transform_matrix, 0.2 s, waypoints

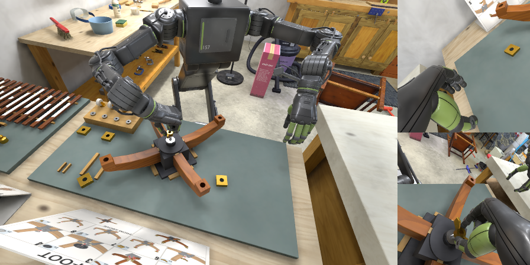R 472 -286 919, -2 4 -100, -18 98 4, 8, tips 16 31 124, 15 63 125, 7 45 63, -10 43 56, -22 42 51. L 584 104 943, 1 1 -100, -86 51 0, 59, tips 15 -10 124, 21 -83 125, 4 -84 125, -12 -84 122, -27 -83 111. Base. Camera 922 -345 1385, -65 24 -72, 28 96 7
right matrix: -0.983 -0.181 -0.018 0.472 -0.181 0.983 0.036 -0.286 0.011 0.039 -0.999 0.919; gripper: 0.008; thumb: 0.016 0.031 0.124; index: 0.015 0.063 0.125; middle: 0.007 0.045 0.063; ring: -0.010 0.043 0.056; little: -0.022 0.042 0.051
left matrix: -0.514 -0.858 0.007 0.584 -0.858 0.514 0.007 0.104 -0.010 -0.003 -1.000 0.943; gripper: 0.059; thumb: 0.015 -0.010 0.124; index: 0.021 -0.083 0.125; middle: 0.004 -0.084 0.125; ring: -0.012 -0.084 0.122; little: -0.027 -0.083 0.111
base: 0.000 0.000 0.000

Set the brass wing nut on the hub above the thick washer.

right matrix: -0.983 -0.182 -0.018 0.473 -0.182 0.982 0.043 -0.286 0.010 0.045 -0.999 0.914; gripper: 0.000; thumb: 0.017 0.038 0.122; index: 0.016 0.056 0.123; ring: -0.010 0.044 0.056; little: -0.021 0.042 0.051
left matrix: -0.514 -0.858 0.007 0.584 -0.858 0.514 0.006 0.104 -0.009 -0.003 -1.000 0.943; thumb: 0.015 -0.009 0.124; index: 0.021 -0.084 0.125; little: -0.028 -0.087 0.109
